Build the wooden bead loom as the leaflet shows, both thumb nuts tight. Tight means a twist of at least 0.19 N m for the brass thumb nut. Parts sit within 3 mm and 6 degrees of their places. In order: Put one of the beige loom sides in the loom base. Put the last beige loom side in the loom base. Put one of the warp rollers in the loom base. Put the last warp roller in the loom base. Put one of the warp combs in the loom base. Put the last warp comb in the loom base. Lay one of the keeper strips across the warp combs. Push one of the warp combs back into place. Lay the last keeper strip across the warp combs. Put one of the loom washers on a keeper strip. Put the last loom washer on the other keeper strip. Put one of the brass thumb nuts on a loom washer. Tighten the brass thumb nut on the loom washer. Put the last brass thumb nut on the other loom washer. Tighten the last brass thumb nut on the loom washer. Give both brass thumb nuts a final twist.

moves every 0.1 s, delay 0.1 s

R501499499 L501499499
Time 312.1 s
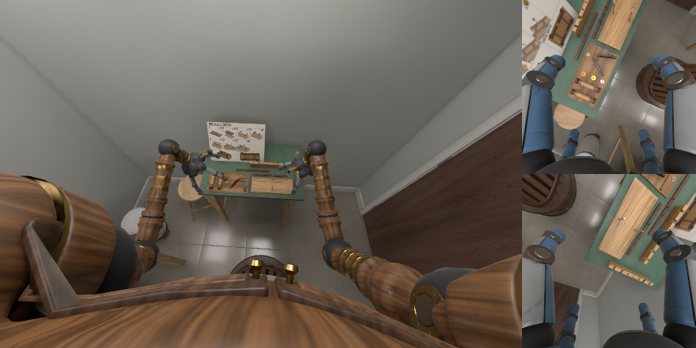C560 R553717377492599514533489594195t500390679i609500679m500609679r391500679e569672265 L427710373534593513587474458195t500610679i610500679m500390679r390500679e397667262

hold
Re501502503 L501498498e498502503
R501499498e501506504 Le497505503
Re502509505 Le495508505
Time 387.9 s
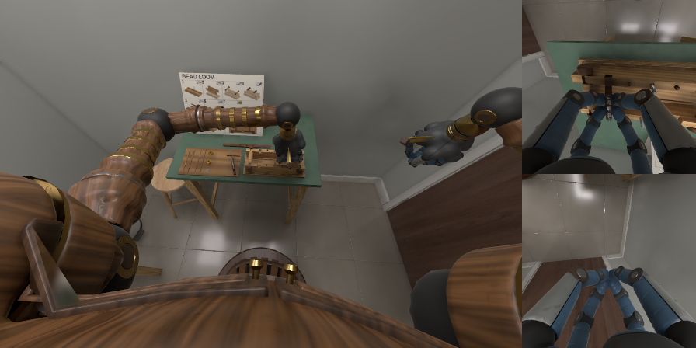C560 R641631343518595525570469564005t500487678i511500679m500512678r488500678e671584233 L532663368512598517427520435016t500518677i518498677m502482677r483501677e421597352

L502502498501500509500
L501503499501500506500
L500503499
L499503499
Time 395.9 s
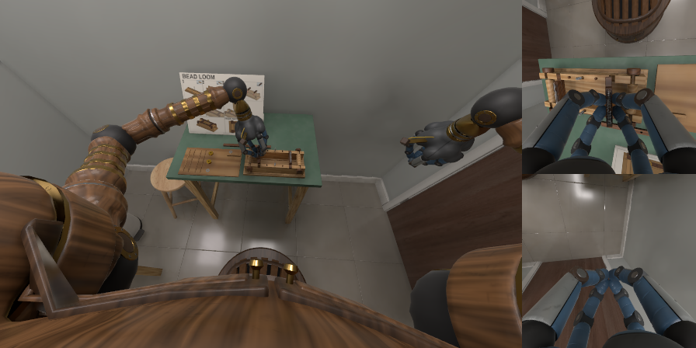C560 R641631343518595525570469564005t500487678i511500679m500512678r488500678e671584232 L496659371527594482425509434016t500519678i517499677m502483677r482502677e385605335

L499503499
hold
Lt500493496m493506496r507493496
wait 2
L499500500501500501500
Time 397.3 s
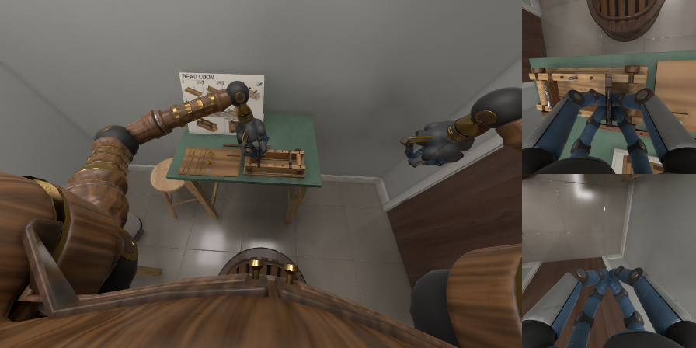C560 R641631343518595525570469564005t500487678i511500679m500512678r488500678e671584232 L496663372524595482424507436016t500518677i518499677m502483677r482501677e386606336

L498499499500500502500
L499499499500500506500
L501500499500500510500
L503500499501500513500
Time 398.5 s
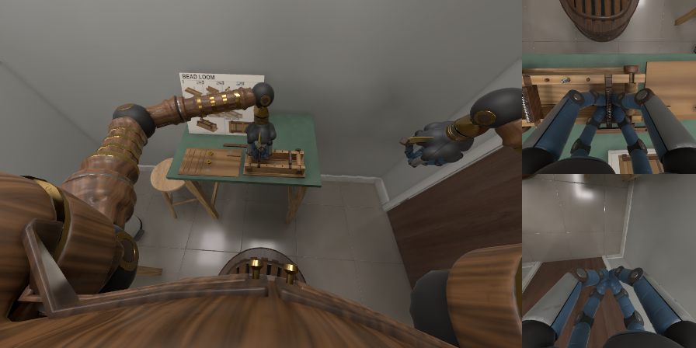C560 R641631343518595525570469564005t500487678i511500679m500512678r488500678e671584232 L497666372495599484425486435016t500518677i517498677m502483677r482501677e402595347

L499503499
hold
hold
L499500498
L499500497
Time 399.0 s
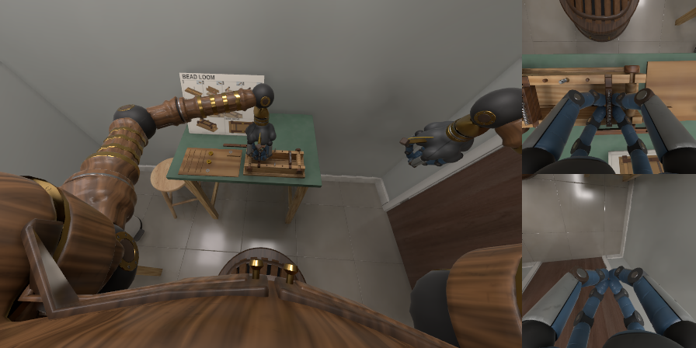C560 R641631343518595525570469564005t500487678i511500679m500512678r488500678e671584232 L497666372495599484425486435016t500518677i517498676m502483677r482501677e402596347

L499500495
L498500495
hold
L499501498
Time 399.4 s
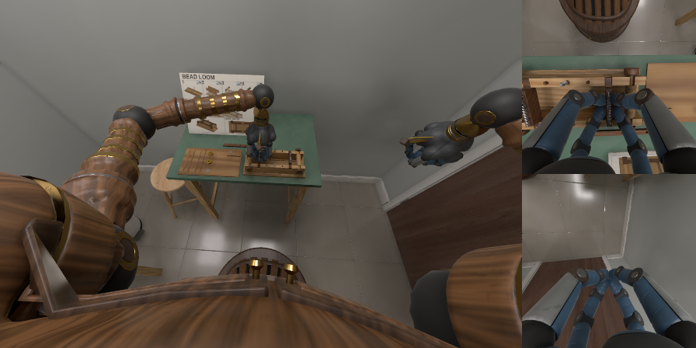C560 R641631343518595525570469564005t500487678i511500679m500512678r488500678e671584232 L497666371495599484425486435016t500518677i517498676m502483677r482501677e401596347

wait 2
Lt500497499i497504499m496504499r503496499
L499502499t500501500i499500500m500501500r501500500
Li501500500m500499500r499500500
Lt500502500i502501500m499498500r498500500
Lt500502500i502501500m499497500r497499500
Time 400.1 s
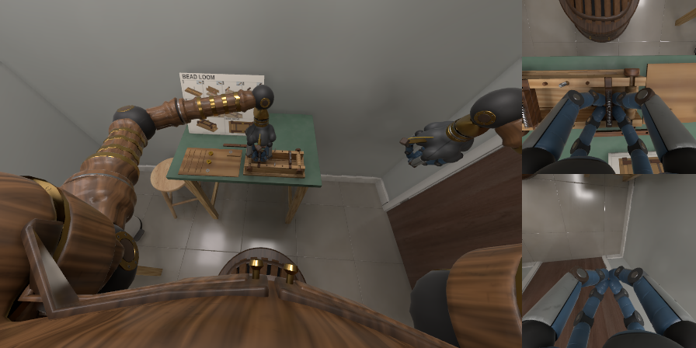C560 R641631343518595525570469564005t500487678i511500679m500512678r488500678e671584232 L497667371495599484425486435018t500520677i518497677m503482677r481502677e401596347

Lt500502500i503501500m499497500r497499500
Lt500506500i507502500m499493500r494499500
Lt500506501i507502501m499493501r494499501
L499499499i506501502m498492502
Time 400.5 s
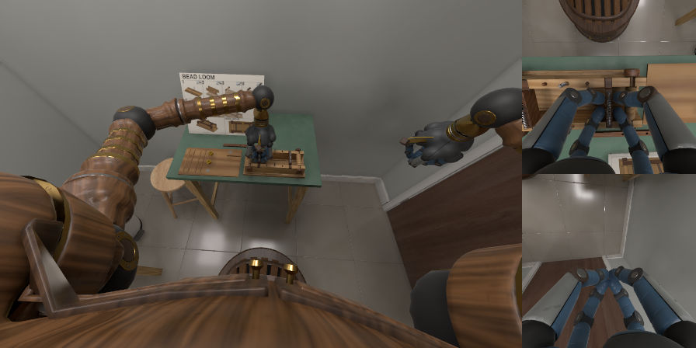C560 R641631343518595525570469564005t500487678i511500679m500512678r488500678e671584232 L497667371495599484425486435028t500526678i525499677m502478676r475500677e401596347

L499497500t500502501m498492503r497500501
L499489500m498491503r498500501
L499479501m497492503
L499467500500499500500m499497501e501481506
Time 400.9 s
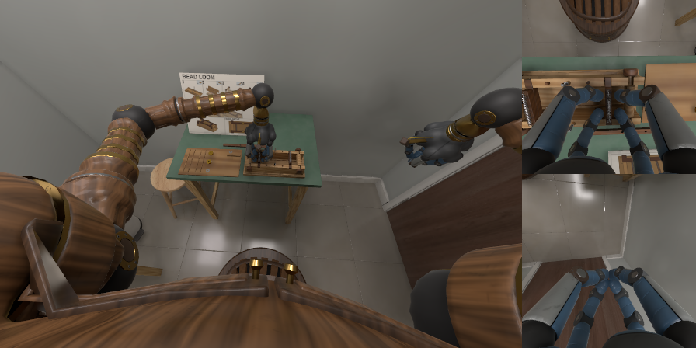C560 R641631343518595525570469564005t500487678i511500679m500512678r488500678e671584232 L497662371495599484425486435038t500528679i528499679m499469679r472500678e401595347

L497461502502496500500t500501500m500502500
L490468509505489500500
L484478517508482499500
L480487522511478498500
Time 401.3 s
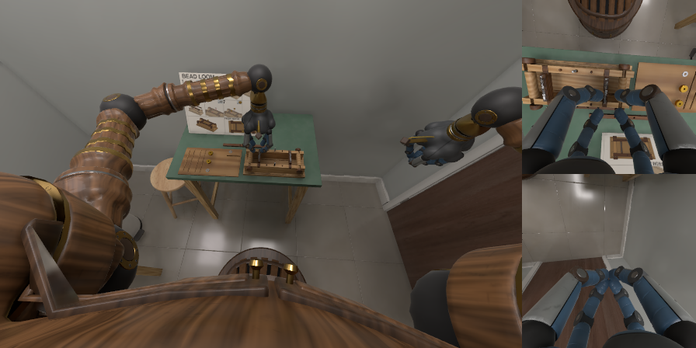C560 R641631343518595525570469564005t500487678i511500679m500512678r488500678e671584232 L493648375498600491437492423038t500528679i528499679m499471679r472500679e396587347

L479493523512476497500e478497490
L479498522510474497500
L480500522508473497500i501501500
L481504522505472497500
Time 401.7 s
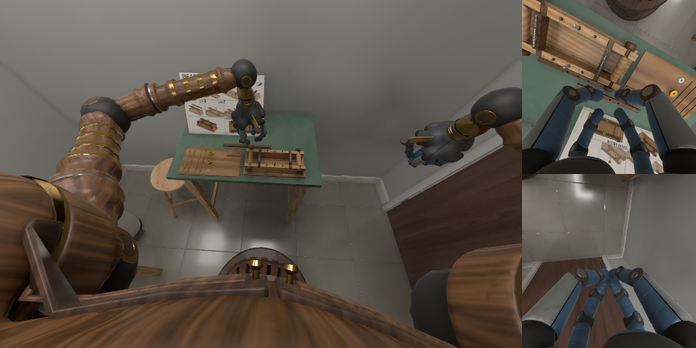C560 R641631343518595525570469564005t500487678i511500679m500512678r488500678e671584232 L485647386502600506471507404038t500529679i528500679m499471679r472500679e387588342

L481507522503472498500e493508494
L482510521502472498500e495509495
L482513520501472498500e497512495
L484518518499472498500e501515496
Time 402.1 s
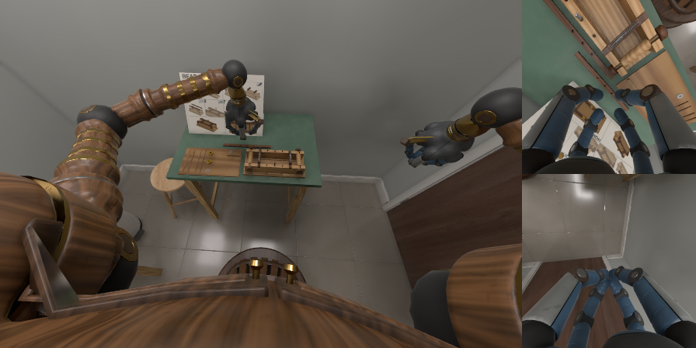C560 R641631343518595525570469564005t500487678i511500679m500512678r488500678e671584232 L477652396502600510515509402038t500529679i528500679m499471679r472500679e384592339

L486523516497472498500e505516498
L489527513495474499500
L492529510495476500500
L495529506496480501500
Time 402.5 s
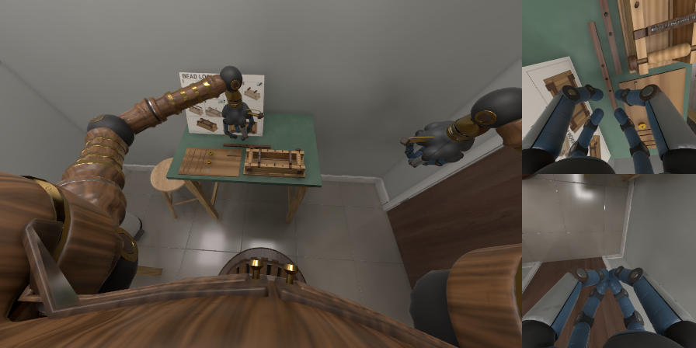C560 R641631343518595525570469564005t500487678i511500679m500512678r488500678e671584232 L472663402501600503553502415038t500529679i528500679m499471679r472500679e387600339

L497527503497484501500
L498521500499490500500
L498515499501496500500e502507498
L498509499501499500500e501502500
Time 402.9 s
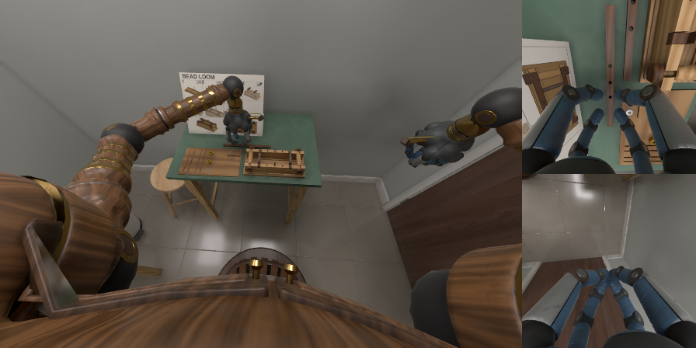C560 R641631343518595525570469564005t500487678i511500679m500512678r488500678e671584232 L471674403500600500567500425038t500529679i528500679m499471679r472500679e390606338

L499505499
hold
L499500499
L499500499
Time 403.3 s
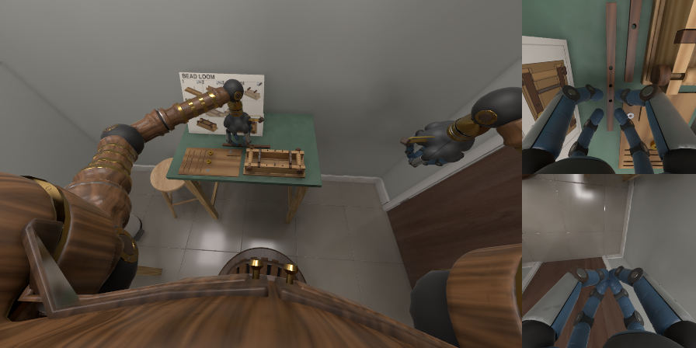C560 R641631343518595525570469564005t500487678i511500679m500512678r488500678e671584232 L471675403500600500567500425038t500529679i528500679m499471679r472500679e390606338

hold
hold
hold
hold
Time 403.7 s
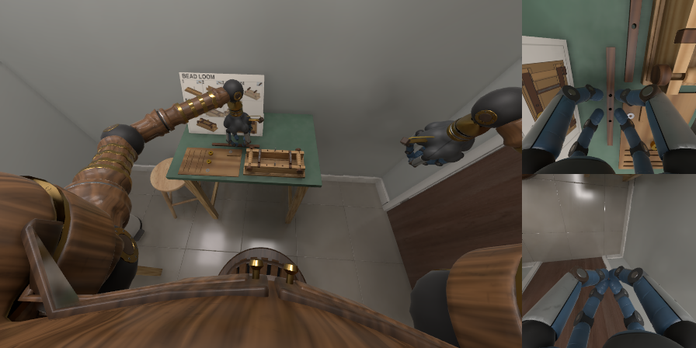C560 R641631343518595525570469564005t500487678i511500679m500512678r488500678e671584232 L471675403500600500567500425038t500529679i528500679m499471679r472500679e390606338

hold
hold
L491499500
L482499500
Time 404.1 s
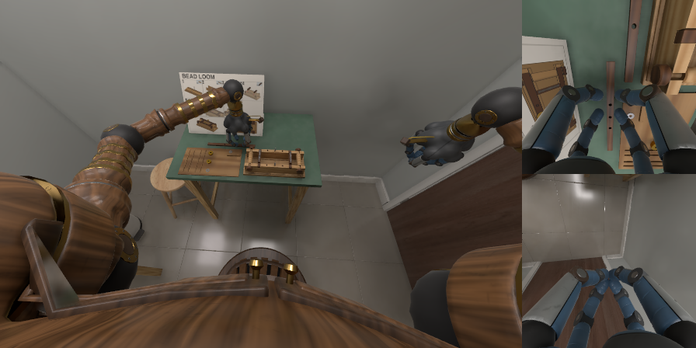C560 R641631343518595525570469564005t500487678i511500679m500512678r488500678e671584232 L470675403500600500567500425038t500529679i528500679m499471679r472500679e389606337

L476499501
L474499501e486498492
L479500501e489497494
L486500500
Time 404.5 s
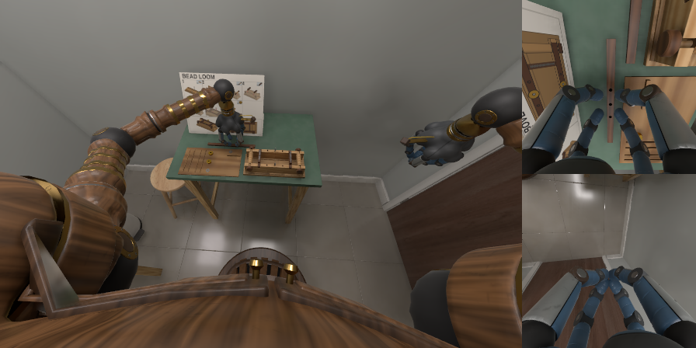C560 R641631343518595525570469564005t500487678i511500679m500512678r488500678e671584232 L460675404500600501567500425038t500529679i528500679m499471679r472500679e383606333

L492500499
L495499499
L497499500
L498499500
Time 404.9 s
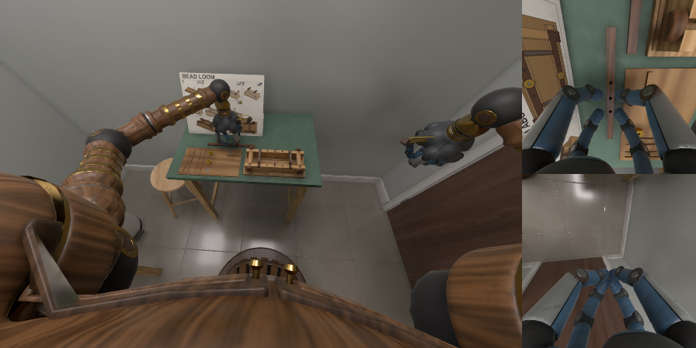C560 R641631343518595525570469564005t500487678i511500679m500512678r488500678e671584232 L458675404500600500567500425038t500529679i528500679m499471679r472500679e381606333

hold
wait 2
L499501499
L499503499
L498504499
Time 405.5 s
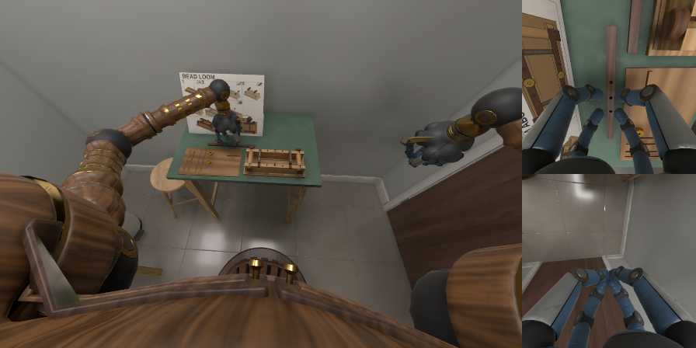C560 R641631343518595525570469564005t500487678i511500679m500512678r488500678e671584232 L458676404500600500567500425038t500529679i528500679m499471679r472500679e382606333

L498504499
L499504499
L499504499
L499504499
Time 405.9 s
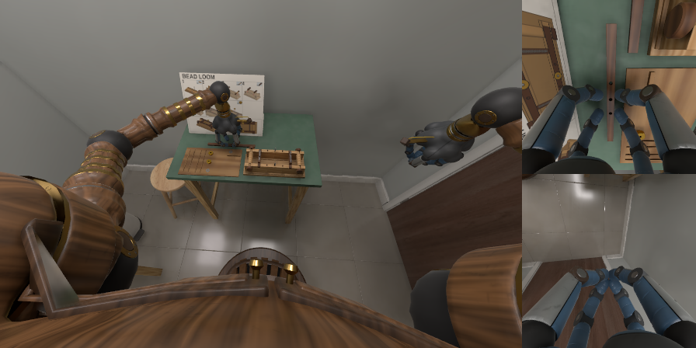C560 R641631343518595525570469564005t500487678i511500679m500512678r488500678e671584232 L458678404500600500567500425038t500529679i528500679m499471679r472500679e382607332

L499504499
L499504499
L499504500
L499504500
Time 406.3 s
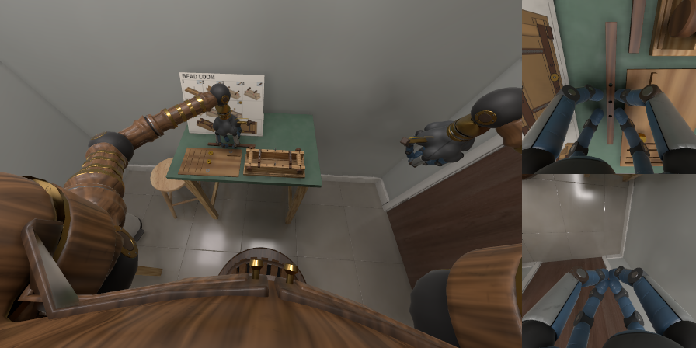C560 R641631343518595525570469564005t500487678i511500679m500512678r488500678e671584232 L458680404500600500567500425038t500529679i528500679m499471679r472500679e382608332

L500504499
L500504499
L499499499m501500500
hold
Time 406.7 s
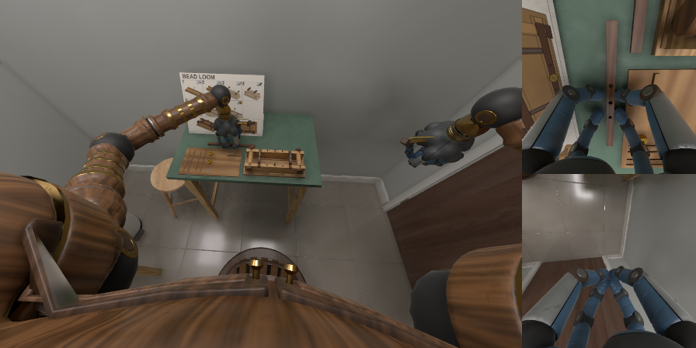C560 R641631343518595525570469564005t500487678i511500679m500512678r488500678e671584233 L458681405500600500567501425037t500529678i528500679m500472679r472500679e382609332

L499500499
hold
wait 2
Lt500499500i498500500m500502500r502500500
Lt500493500i493500500m500505500r504500500
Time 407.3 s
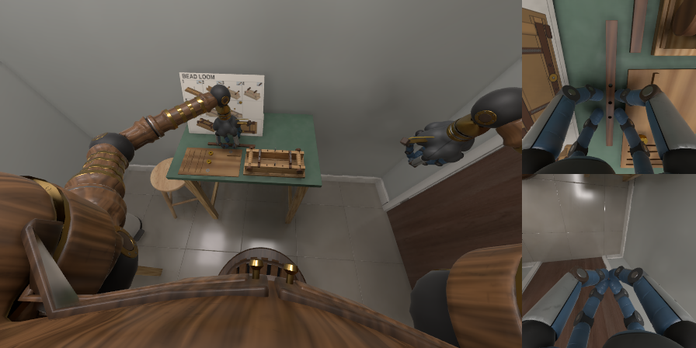C560 R641631343518595525570469564005t500487678i511500679m500512678r488500678e671584232 L458681404500600500567500425037t500528678i528500679m500472679r472500679e382609332

Lt500490500i491500500r505500500
L500500499t500496500i495500500m500505500r505500500
Lt500501500i500499500m500505500r505500500
L499500499t500499499i498500499m500501499r501500499
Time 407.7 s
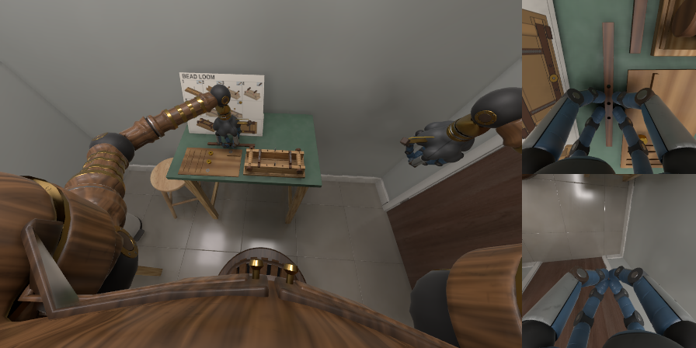C560 R641631343518595525570469564005t500487678i511500679m500512678r488500678e671584232 L458680404500600500567500425025t500523679i523499679m500478679r478501679e382609332

Lt500494498i493501497m500504497r504500497
Lt500493498i491501496m499506496r506499496
Lt500495498m499506497
Lr503499499
L499500499
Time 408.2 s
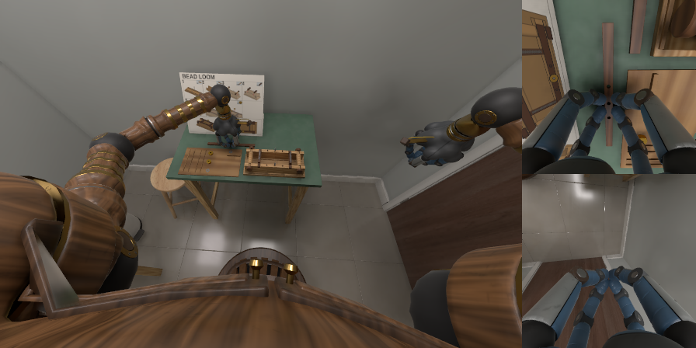C560 R641631343518595525570469564005t500487678i511500679m500512678r488500678e671584232 L458680404500600500567500425018t500518678i519498677m501481677r481501676e382609332

L499493499t500496498i494502497m499505498r504499498
L499483499501500500500t500496498i493502496m499506497r506499497
L501468498504500500500t500496498i493501496m499506497r507499496
L505456495508500499500i492501496m499507497r508499496e490483501
